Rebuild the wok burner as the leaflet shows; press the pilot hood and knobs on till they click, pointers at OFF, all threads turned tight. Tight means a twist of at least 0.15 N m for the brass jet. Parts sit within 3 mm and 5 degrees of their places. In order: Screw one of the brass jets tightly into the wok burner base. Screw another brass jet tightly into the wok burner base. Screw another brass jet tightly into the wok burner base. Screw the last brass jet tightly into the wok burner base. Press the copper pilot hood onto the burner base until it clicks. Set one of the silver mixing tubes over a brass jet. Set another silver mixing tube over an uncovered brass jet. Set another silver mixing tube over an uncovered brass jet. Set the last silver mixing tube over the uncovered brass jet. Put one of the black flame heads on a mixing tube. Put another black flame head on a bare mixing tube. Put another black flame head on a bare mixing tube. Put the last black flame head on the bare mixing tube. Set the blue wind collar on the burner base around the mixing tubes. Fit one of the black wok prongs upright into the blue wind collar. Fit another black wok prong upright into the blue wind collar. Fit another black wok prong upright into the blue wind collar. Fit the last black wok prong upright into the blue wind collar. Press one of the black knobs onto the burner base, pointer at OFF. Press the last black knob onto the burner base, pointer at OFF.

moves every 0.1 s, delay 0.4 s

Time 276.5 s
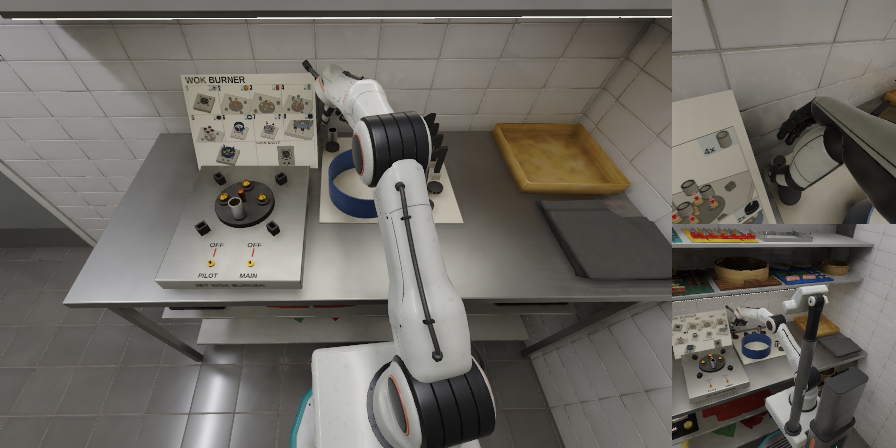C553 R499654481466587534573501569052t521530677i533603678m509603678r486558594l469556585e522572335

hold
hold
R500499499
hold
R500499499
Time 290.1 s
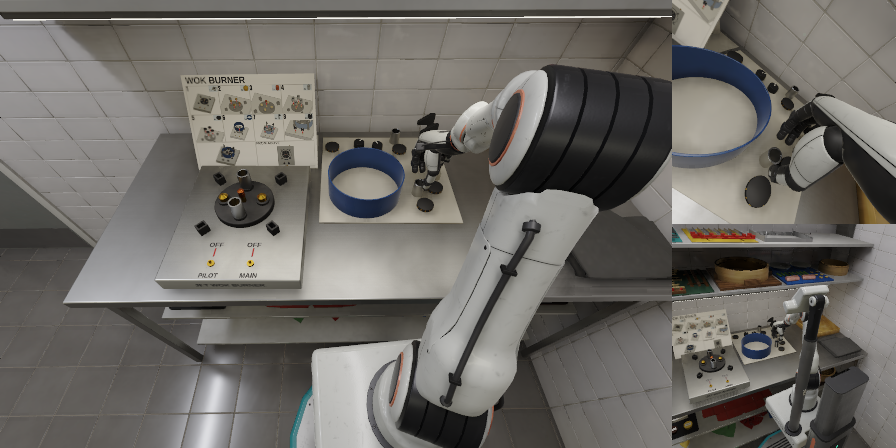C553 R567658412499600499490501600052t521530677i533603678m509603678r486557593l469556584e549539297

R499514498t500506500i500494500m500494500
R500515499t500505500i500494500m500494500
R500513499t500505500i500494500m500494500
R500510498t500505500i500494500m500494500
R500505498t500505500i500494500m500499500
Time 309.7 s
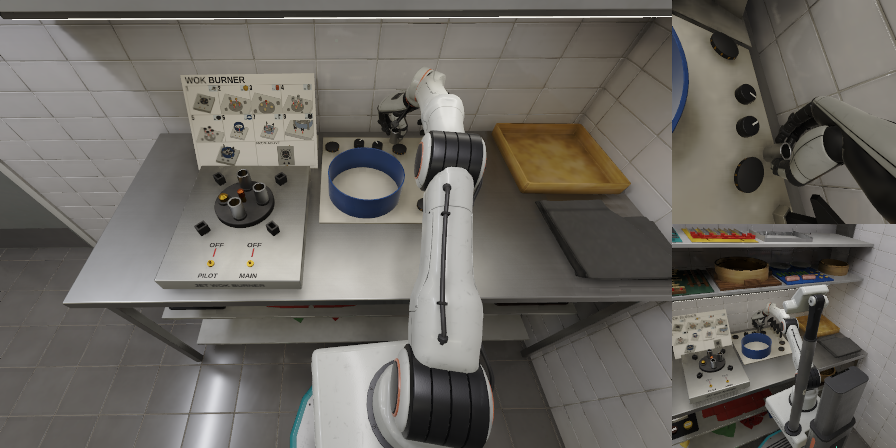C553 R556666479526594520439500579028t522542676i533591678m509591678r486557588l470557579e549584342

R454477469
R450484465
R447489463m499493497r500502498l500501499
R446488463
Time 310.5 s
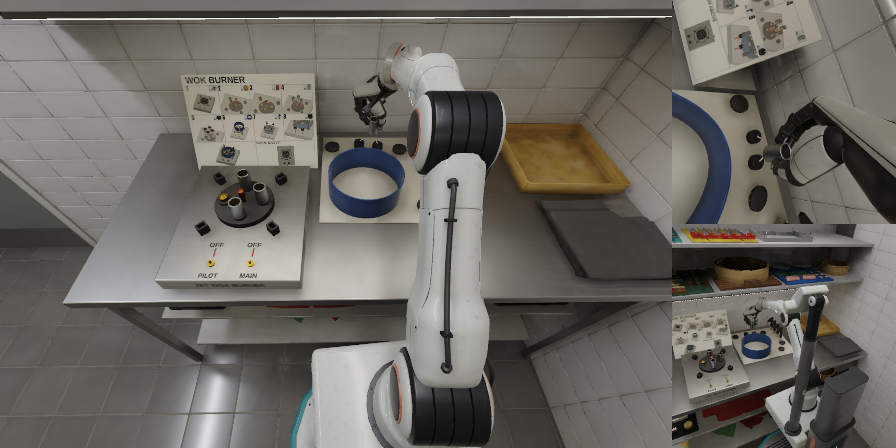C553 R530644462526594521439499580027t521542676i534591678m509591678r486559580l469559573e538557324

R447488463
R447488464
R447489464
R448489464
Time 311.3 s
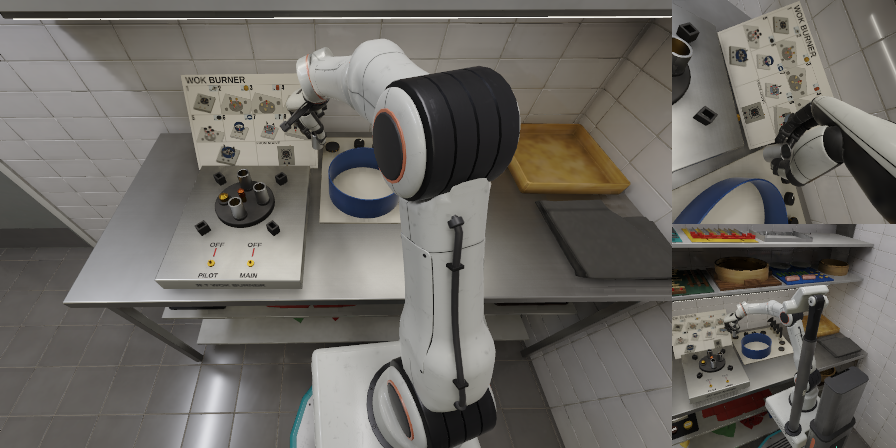C553 R484635430527594521440500580027t521542676i533591678m508590677r486560579l469560573e524541301

R448489463
R448488463
R448488464
R449490464
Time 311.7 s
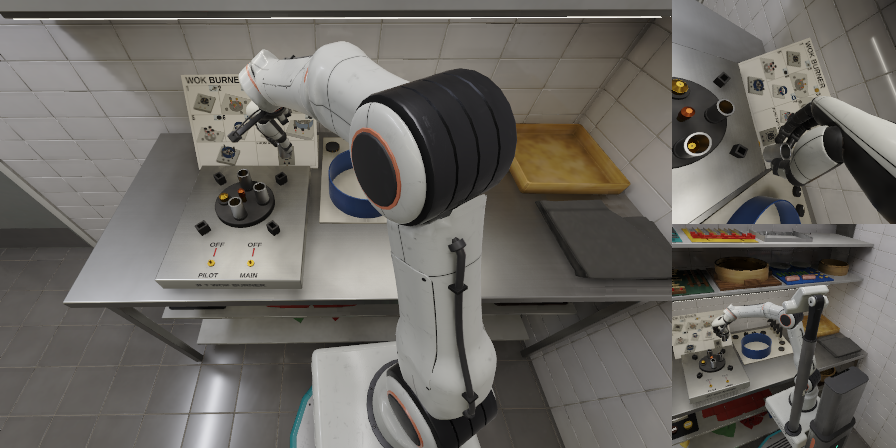C553 R461631415527594520440500580027t521542676i533591678m508590677r486560579l469560573e519539294

R454499467
R462510473
R478525484
R493535494
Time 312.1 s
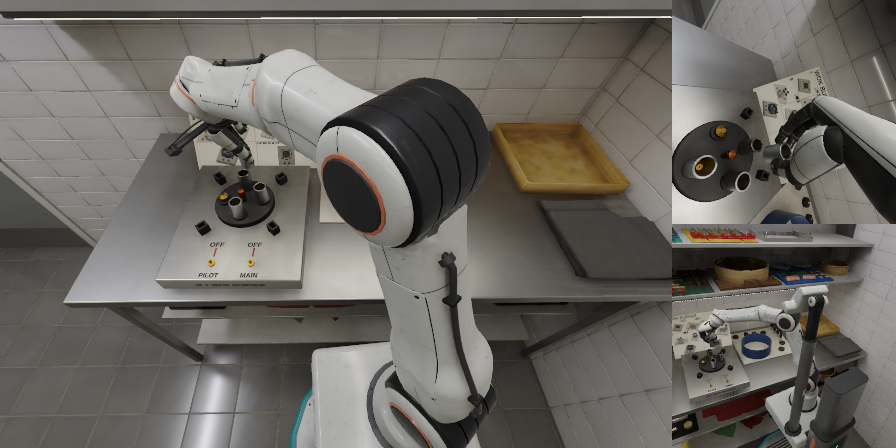C553 R438626399527594520440500580027t521542676i533591678m508590677r486560579l469560573e513539289

R502531499
R503519500
R502507499
hold
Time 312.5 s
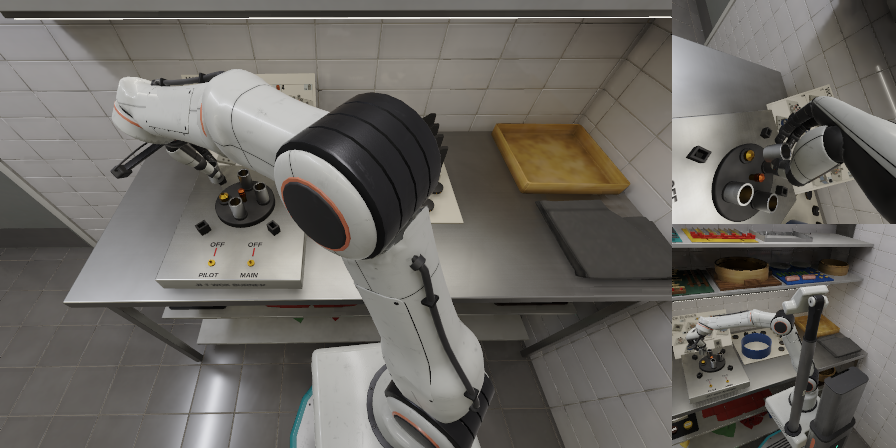C553 R421631388528594520440501580027t521542676i533591678m508590677r486560579l469560573e505541289

hold
hold
hold
hold
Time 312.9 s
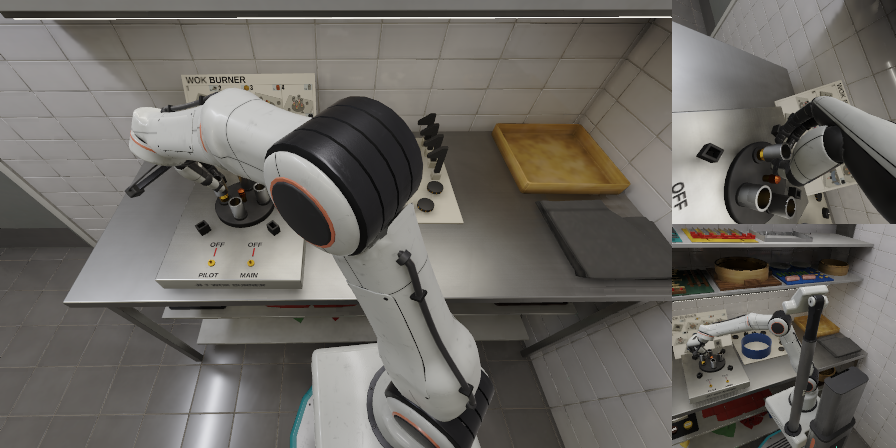C553 R421641388527594520440501580027t521542676i533591678m508590677r486560579l469560573e503543290

R502498500
hold
R502498499
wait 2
R501500498
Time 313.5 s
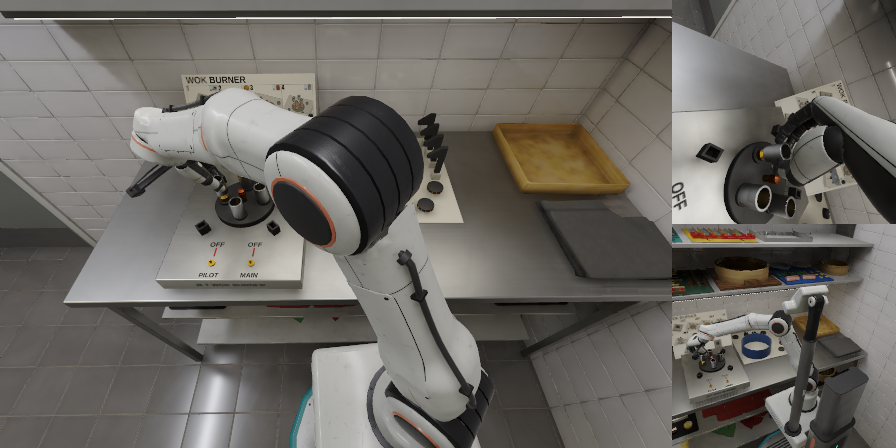C553 R422641388527594520439501580027t521542676i533591678m508590677r486560579l469560573e504543290

R501502498
R501505498
R501507499
R501509499
R501509499
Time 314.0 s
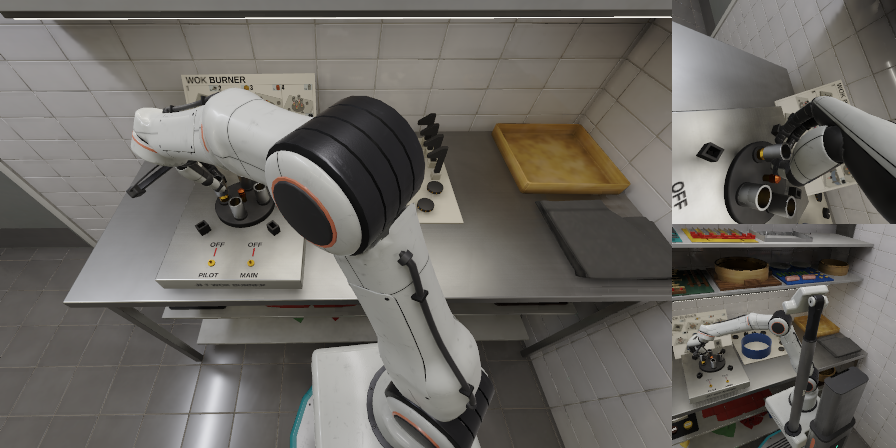C553 R422641388527594520439501580027t521542676i533591678m508590677r486560579l469560573e504543290

R501509499
R502509499t501514497m500495499r499501500
R502508500
hold
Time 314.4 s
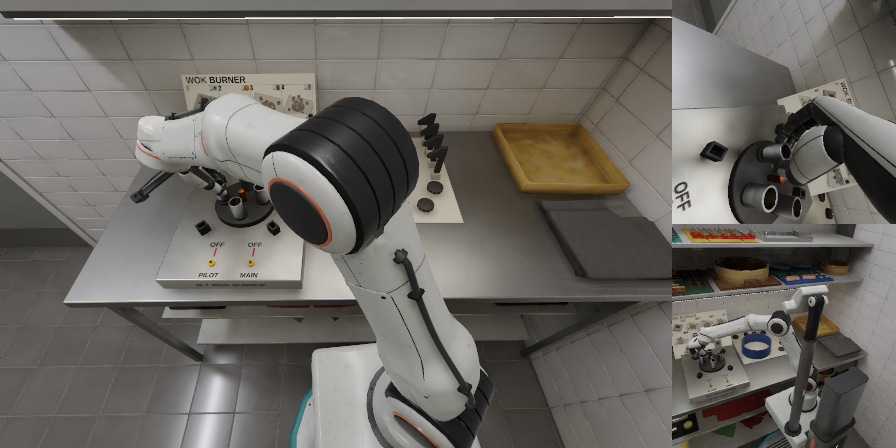C553 R422645388527594520440501580027t521542676i533590678m508590677r486560579l469560573e503543291

hold
R501498499t500507498i500496499m500497499
R501497499t500499500i500499500m500499500
R501497499i500501500m500501500
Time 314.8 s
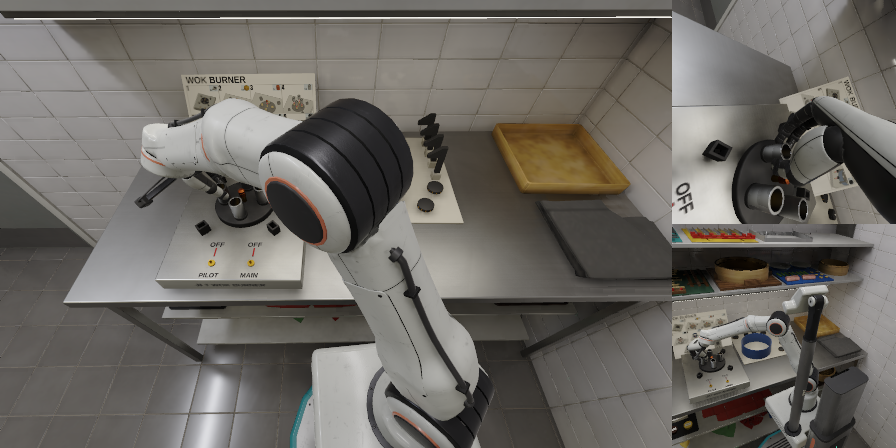C553 R422648388527594520440501580027t521542676i533590678m508591678r485561580l469560573e502544292

Rt500499500i500502500m500502500
Rt500498500i500502500m500502500
Rt500497500i500503500m500502500
Rt500494500i500506500m500506500r500497504l501497503
Rr501495505l500498504
Rr500498508l501497507
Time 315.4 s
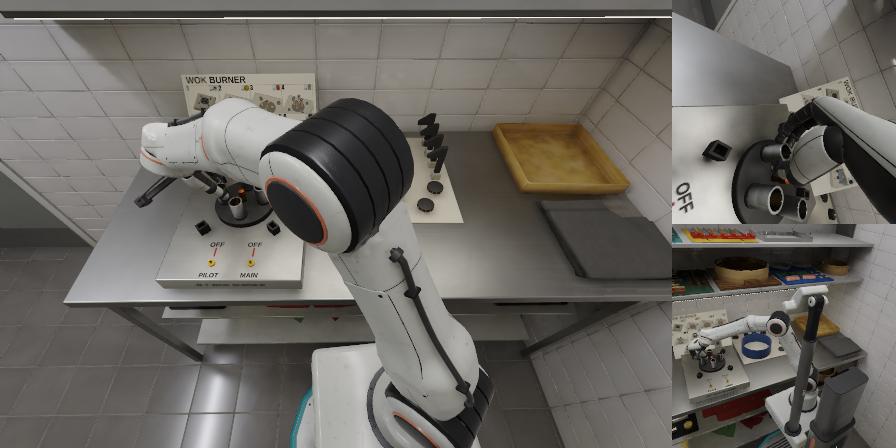C553 R422647388527594520440501580031t521540677i534592678m508592678r485561580l469560573e502544292

Rt501499500m501501500r500500506l501499505
R501496499t501498500i500503500m501503500r500500504
R502490499t500492500i500508500m500508500r500500503l500500502
R503482500t500488500i500511500m500512500r500500503l500500502
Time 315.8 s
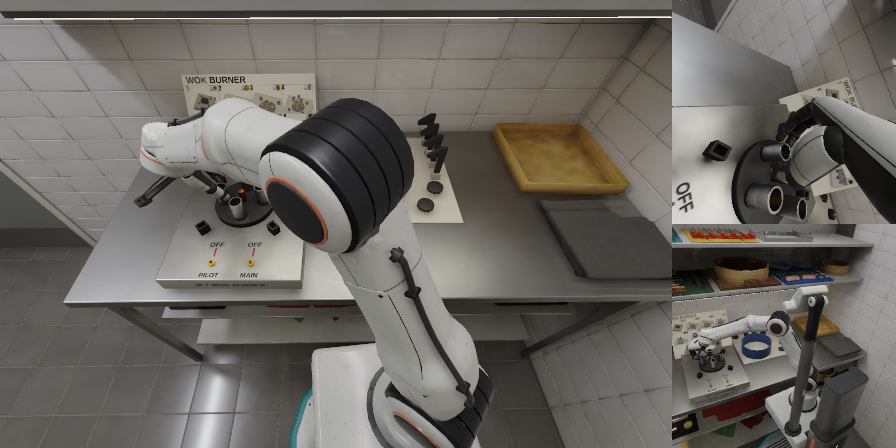C553 R422647388527594520440501580042t521535677i534598678m508598678r486557583l469557575e502544292

R508472503r500500503l500500502
R517468509499500501500m500504500r500500503l501500502
R533474517l501500502
R548485525498500502500
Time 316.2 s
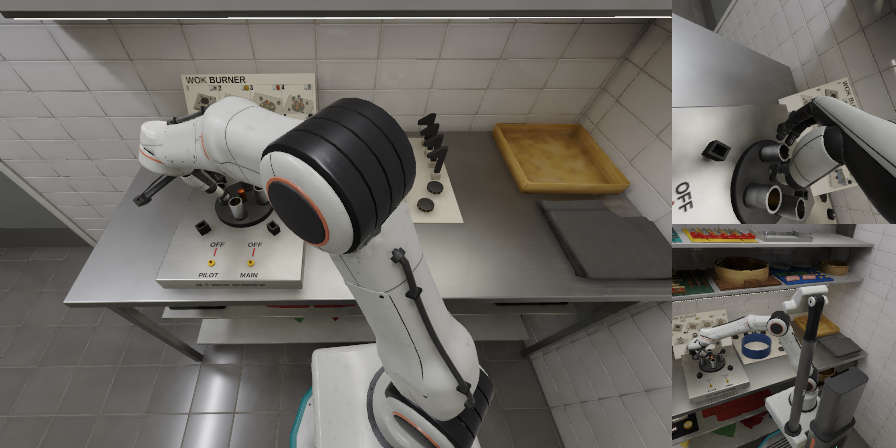C553 R422646388527594520439501580050t521531677i534602678m509603678r486557590l469556581e503543291

R555497529l500499501
R558504531499500502500
R558507531498500502500
R559506531
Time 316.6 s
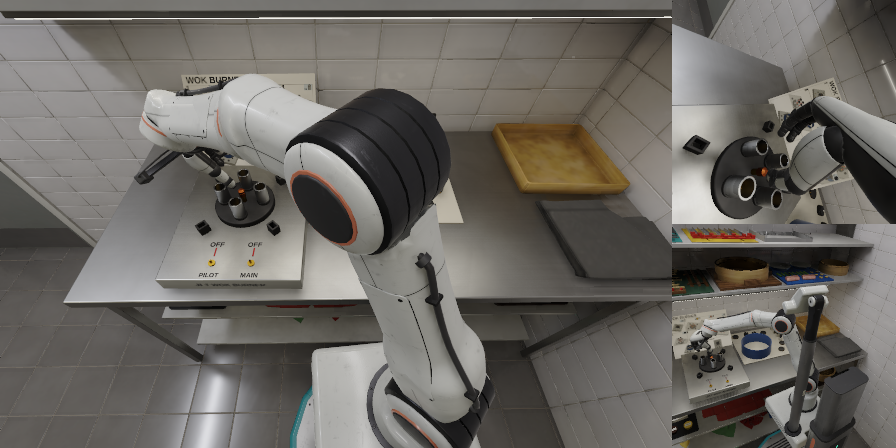C553 R429634392526594520439500579068t521522677i534610678m509611678r486557593l470556584e509540289

R558506531499501502500
R558506530499501502500
R559506531499500502500
R559507531499500501500
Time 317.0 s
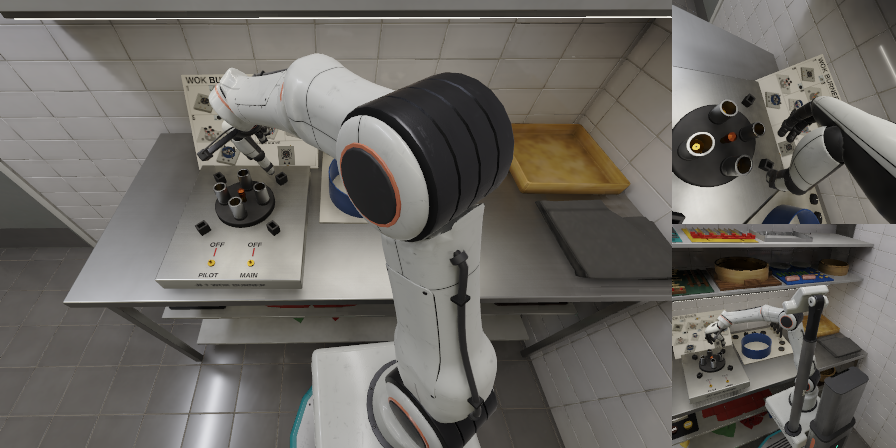C553 R453635405523596517439501579068t521521677i534611678m509611678r486557594l469555585e518538291

R558506530499500501500
R558506530499500502500
R559506531
R558507531499501501500
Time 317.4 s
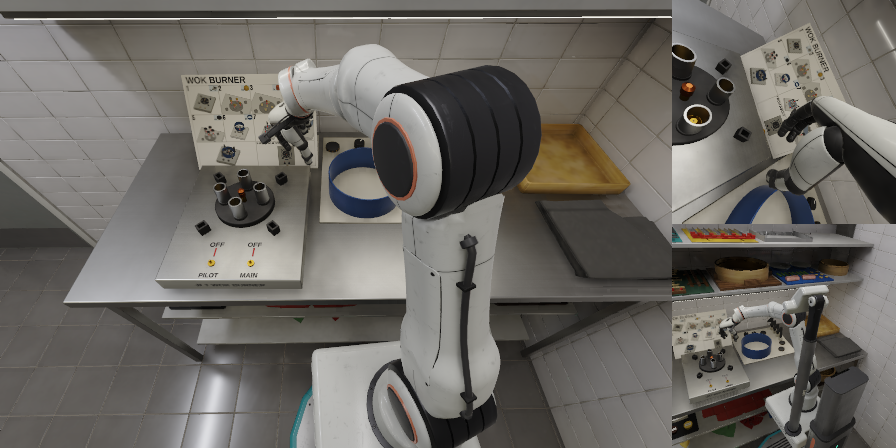C553 R478639419520597514439501579068t521521677i534611678m509611678r486557594l469555585e525539296

R558507530499501502500
R559507531
R559507531500500501500
R557506530499500502500
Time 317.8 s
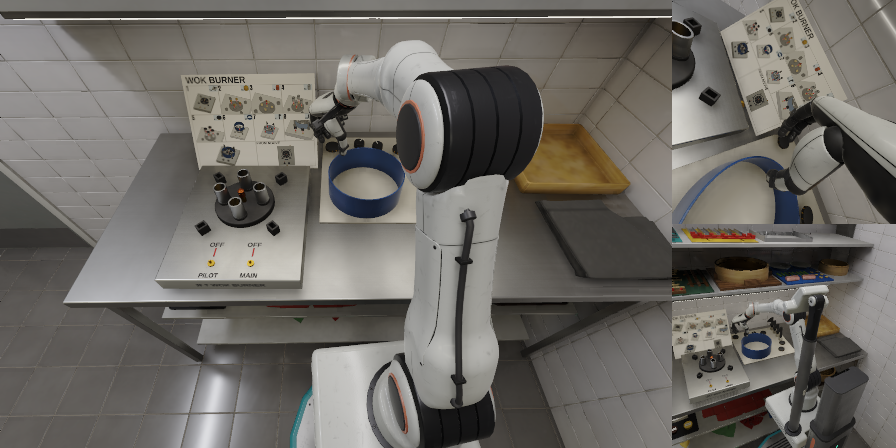C553 R502642432517598512439501579068t521521677i534611678m509611678r486557594l469555585e531543305

R556506530499500502500
R556508530500501501500
R552514527500501501500
R544521523500500501500
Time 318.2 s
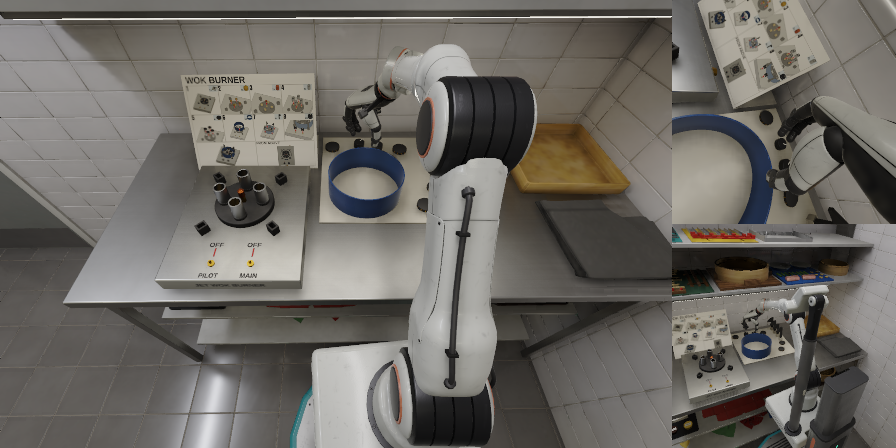C553 R527645446514598510439501579068t521521677i534611678m509611678r486557594l469555585e539551318

R529530516500500501500
R516533509
R507527503
R501516500
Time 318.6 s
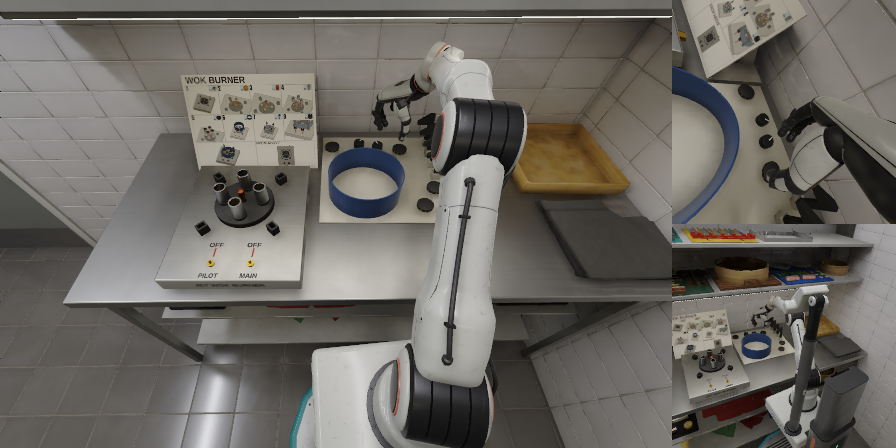C553 R551649459511599508439501579068t521521677i534611678m509611678r486557594l469555585e550565331

R499507499
hold
hold
hold
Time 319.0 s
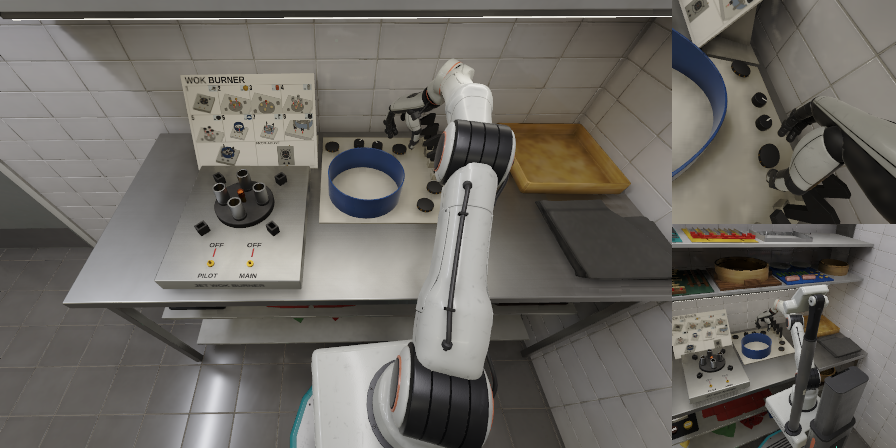C553 R560662464510599507439501579068t521521677i534611678m509611678r486557594l469555585e555577337

hold
R499499499
R498499499
hold
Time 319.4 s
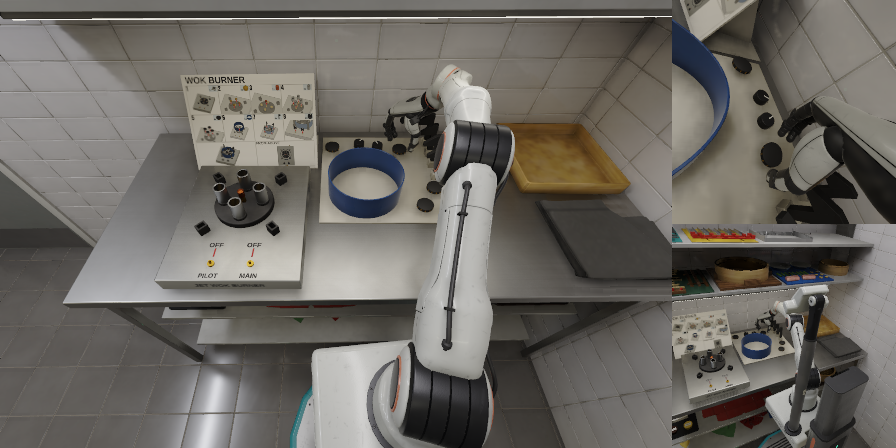C553 R560665464511599508439500579068t521521677i534611678m509611678r486557594l469555585e555577338

hold
hold
R500503499t500504500i500496500m500496500
R500507499t500505500i500494500m500495500
R500511498t500505500i500494500m500495500
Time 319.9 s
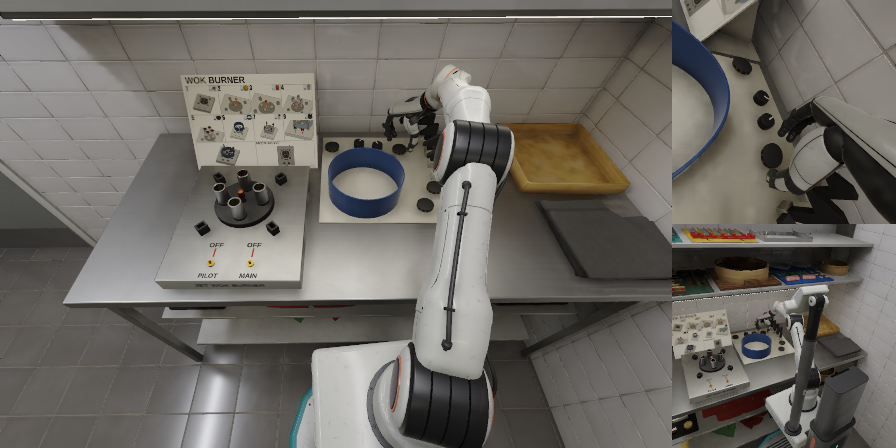C553 R559665464511599508439500579068t521521677i534611678m509611678r486557594l469555585e555577338

R500512498t500504500i500494500m500495500
R500511499t500504500i500494500m500495500
R500509499t500504500i500494500m500495500
R500504499t500504500i500494500m500495500
Rt500504500i500499500m500495500
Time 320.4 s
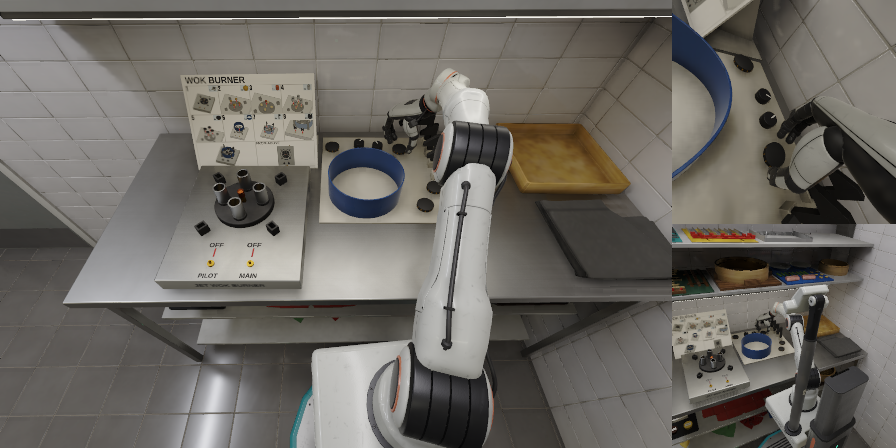C553 R559668464511599507439501579059t521526677i534605678m509606678r486557594l469555585e555578338

Rt500499500m500495500
Rt500502499i499496499m500499499
Rt500509498i499493498m500497498r500501498l501501498
Rt501515498i499492499m500495498r500500496l501501496
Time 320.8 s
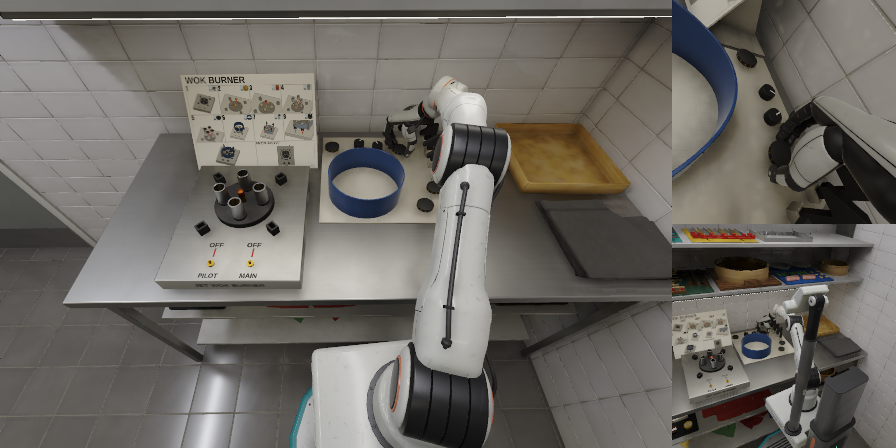C553 R559672464510599507439500579047t522530677i534598678m509600678r486557594l469555585e555579339

Rt501517497i499492498m500493498r500500496
Rt501516497r500500496l501501496
R499498499i499491498r500500496l501501497
R499492499r500501496l501501497
R499483499r500501496l500501497
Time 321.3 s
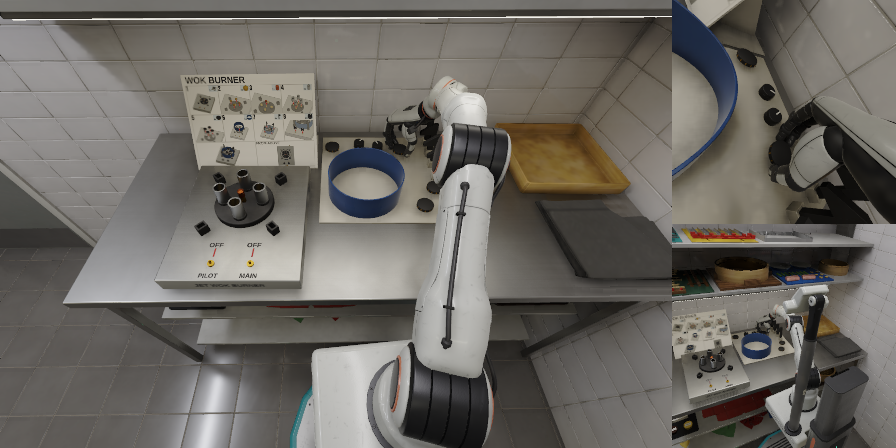C553 R559672464511599508439500579044t521532676i534597678m509597678r486557591l470556582e555579339

R497469498
R492458495r499501496l500501497
R481452490
R469454484r500501497l500501497
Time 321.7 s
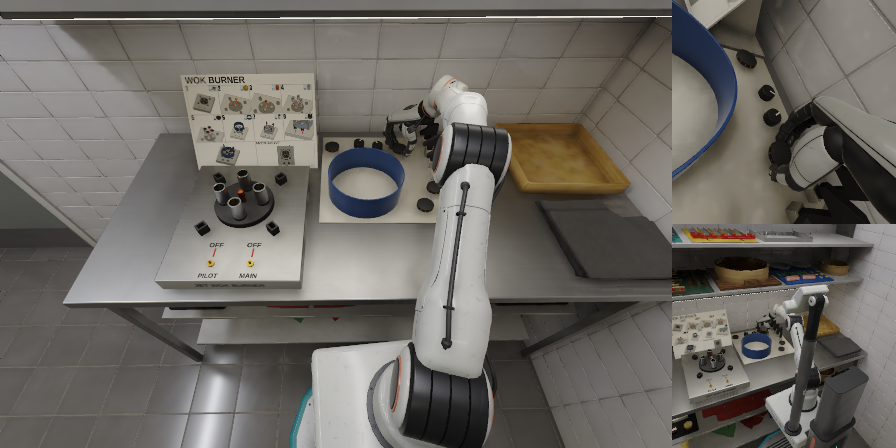C553 R559670464511599507439500579044t521532676i534596678m509597678r486558586l470557577e555579338

R457464478
R449475474t502515497r500502498
R445485472
R444489471
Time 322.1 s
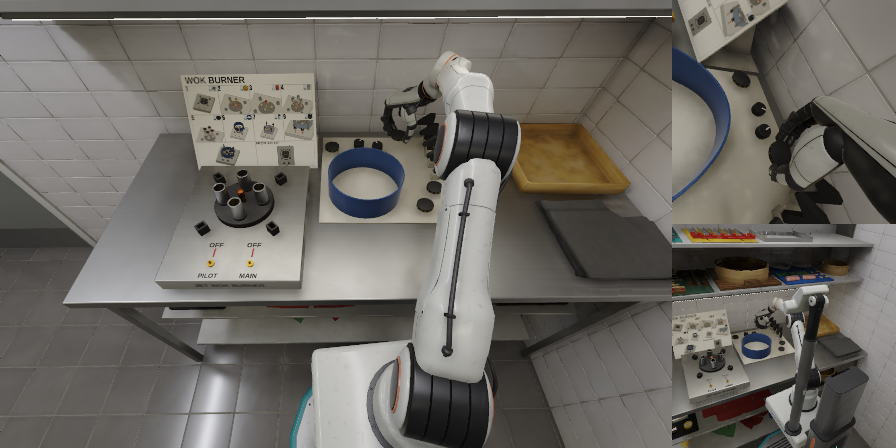C553 R553653461510599508439500579044t521532676i534596678m509597678r486558582l470559574e552571334

R443491470
R443491471
R444492471
R443492470
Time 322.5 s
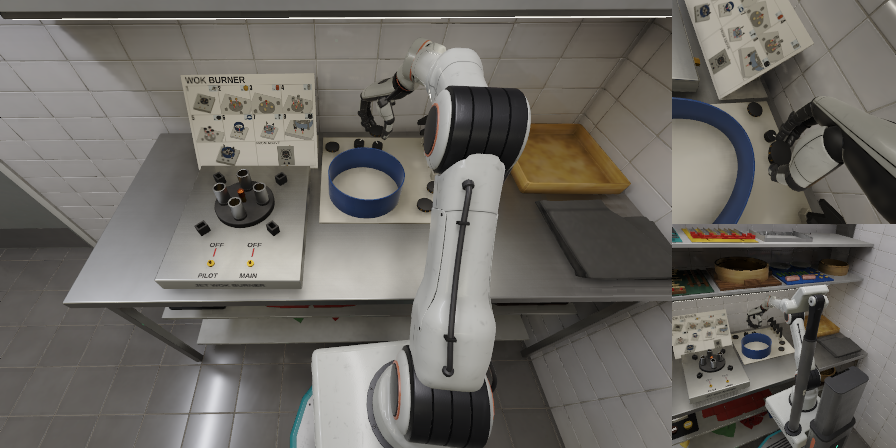C553 R531644450511599508439500579044t522532676i534596678m509597678r486560580l469559572e543556323

R444491471
R444491471
R444492471
R444492471
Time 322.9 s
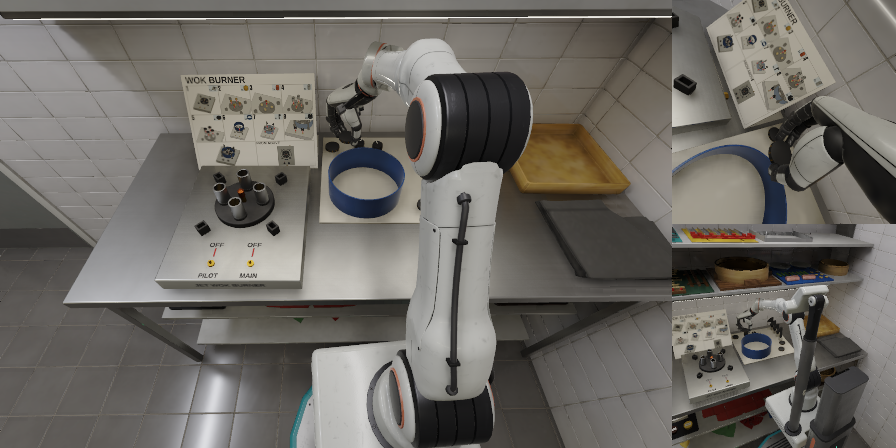C553 R507641438511599508439500579044t522532676i534596678m509597678r486560580l469559572e534547312

R444491471
R443491471
R444491471
R445492471
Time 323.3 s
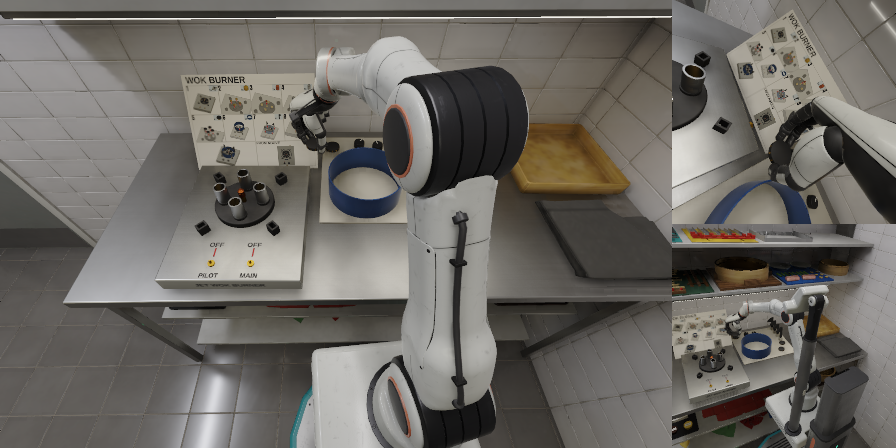C553 R482638426511599508439501579044t522532676i534596678m509597678r486560580l469559572e527542303

R445491471
R447492472
R457499478
R472507484
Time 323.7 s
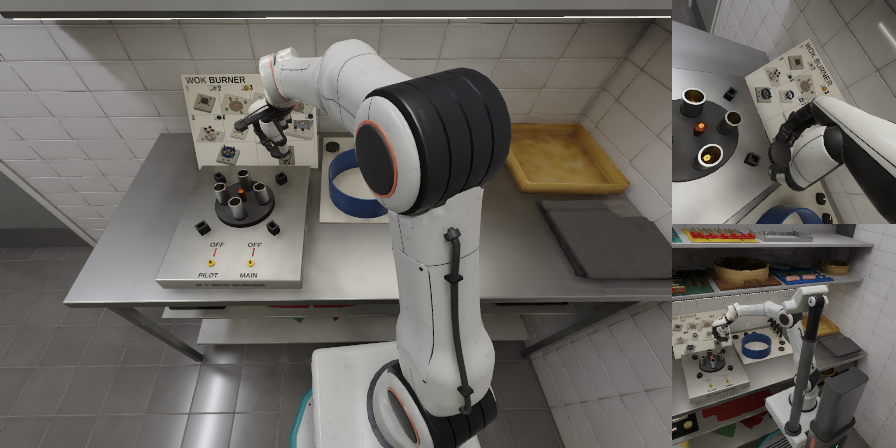C553 R457635413512599508439501579044t522532676i534596678m509597678r486560580l469559572e521540298

R487512491
R497511497
R501506499
hold
